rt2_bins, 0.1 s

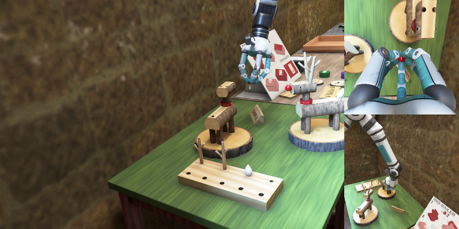R 531 -28 201, 5 44 -90, 66 -69 -30, 14, tips 0 -15 145, 14 -5 146, 8 12 146, -9 12 146, -14 -5 146. Base. Camera 32 999 544, 61 -70 -36, -78 -61 -13

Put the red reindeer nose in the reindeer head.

0 134 128 130 143 130 125 255 128 128 128 128 128 128 128 128 128 128 128 128 128 128 128 128 128 128
